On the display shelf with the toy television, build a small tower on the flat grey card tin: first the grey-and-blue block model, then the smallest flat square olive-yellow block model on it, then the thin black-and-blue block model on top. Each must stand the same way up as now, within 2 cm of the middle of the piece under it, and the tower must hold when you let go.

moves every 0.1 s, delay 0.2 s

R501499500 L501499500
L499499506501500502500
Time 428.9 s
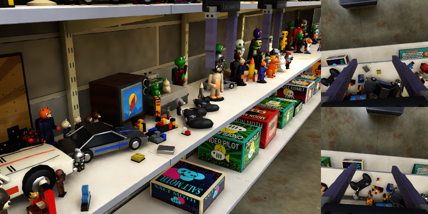C519 R578532467500600500440500420080e599469454 L533532416500600500440500420080e554469400

L497499515504501505500
L495498524506502508500
L493496532508503511500
L492494537510503512500
L491492538510503513500
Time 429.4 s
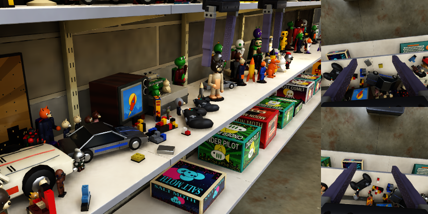C519 R578532467500600500440500420080e599469454 L531532425490599508438500422080e557469404

L491490538510503513500
L491488539511504513500
L492486538511504512500
L492484538511503512500
L493485533510503510500
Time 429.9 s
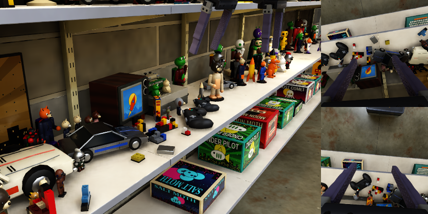C519 R578532467500600500440500420080e599469454 L527527445470592527433500425080e564469411

L495487525507502508500
R500499499 L497491515504501505500
hold
hold
hold
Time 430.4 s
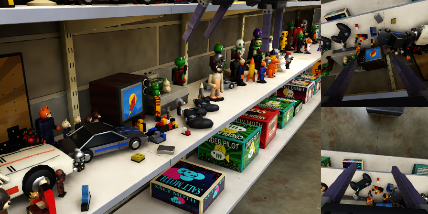C519 R578532467500600500440500420080e599469454 L525522456460584537431500427080e567469415

L501499499
R500501500 L501501499
R500505500e500506500 L501505500e500506499
R501510500e500511500 L500510500e500511499
R501515500e501516500 L500514500e500516499
R501519500e500520500 L500519499e500520499
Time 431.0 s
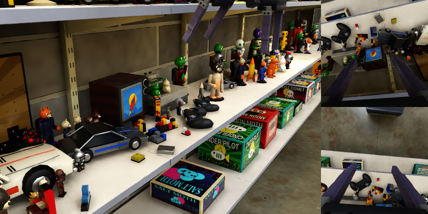C519 R577534467500600500440500420080e599471454 L525524456461584537431500427080e567471415

R500523499e500522500 L501523499e499522500
R500526499e500523500 L501526500e498523501
R500528499e500523500 L501527500e497523502
R501528500e500523500 L500526500501500501500e498523501
R501528500e500523500 L500526499e499523500
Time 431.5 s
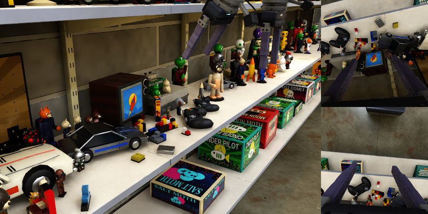C519 R577546467500600500440500420080e599483454 L525536456461585536431500427080e566483415

R500529500e500523500 L501527499e498523501
R500529500e500523500 L501526500e499523501
R500529499e500523500 L501526500e499523501
R501528499e500523500 L500526500e499523500
R501529499e500523500 L500526500e499523500
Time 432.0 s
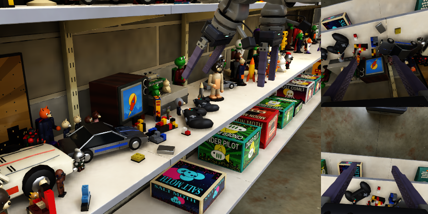C519 R577558467500600500440500420080e599495454 L525549456462585536431500427080e566495415

R501529500e500523500 L500527500e499523500
R500529500e500523500 L501526499e499523500
R500529500e500523500 L501526499e499523500
R500529500e500523500 L501526499e499523500
R500529500e500523500 L500526500e499523501
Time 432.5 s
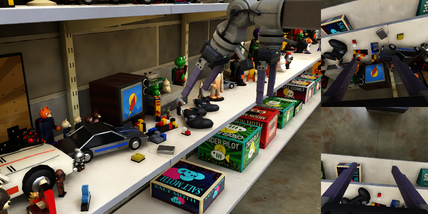C519 R578571467500600500440500420080e599508454 L525561456462585536431500427080e566508415

R501528500e500523500 L500526500e499523500
R501529499e500523500 L500527500e498523501
R501529499e500523500 L501526500e499523500
R500529499e500523500 L501526500e499523500
R500529500e500523500 L501526499e499523500
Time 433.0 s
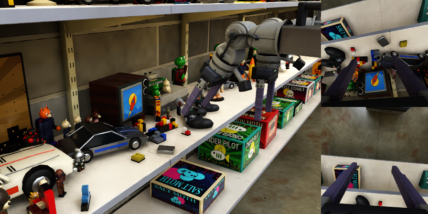C519 R578583467500600500440500420080e599520454 L525574456462585536431500427080e566520415

R500529500e500523500 L500527499e499523500
R500529500e500523500 L500526500e499523500
R500528500e500523500 L500526500e499523501
R501528500e500523500 L501526500e500523500
R501526499e500523500 L501524500e500523499
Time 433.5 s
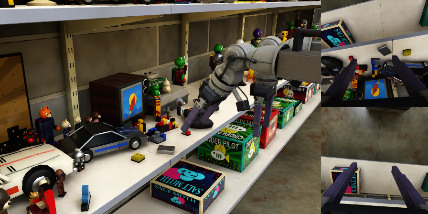C519 R577596467500600500440500420080e599533454 L525586456462585536431500427080e566533415

R500522499e500523500 L500520500e502523497
R500517500e500518500 L500515499e502518497
R500510500e500511500 L500509499e501511498
hold
hold
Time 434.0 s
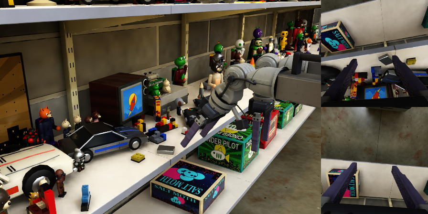C519 R577606467500600500440500420080e599543454 L525596456460584537431500427080e567543414

hold
hold
L493499507500500500474
L485499515
L476500524
L471500528500501500500
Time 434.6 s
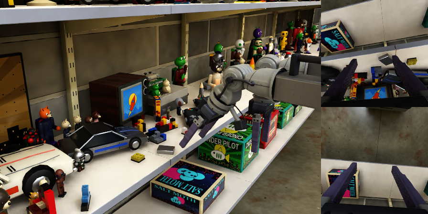C519 R577606467500600500440500420080e599543454 L522596459460584537431500427078e564543417

L468499530
L468499530
L469499530
L470499528
L476498522
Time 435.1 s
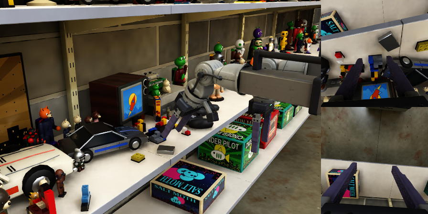C519 R577606467500600500440500420080e599543454 L506596474461584537431500428054e548543433

L483498516501501500500
L492498508
hold
hold
hold
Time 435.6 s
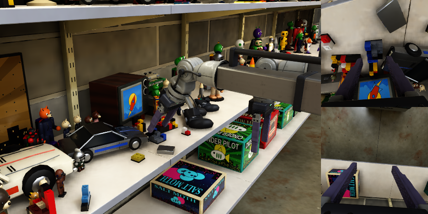C519 R577606467500600500440500420080e599543454 L498596482462584538430501429054e540543440

hold
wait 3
R501501499 L501501500
R501508499e500509500 L501508500e501509501
R500516500e500517500 L501516499e501517500
R500521500e500522500 L500520499e501522500
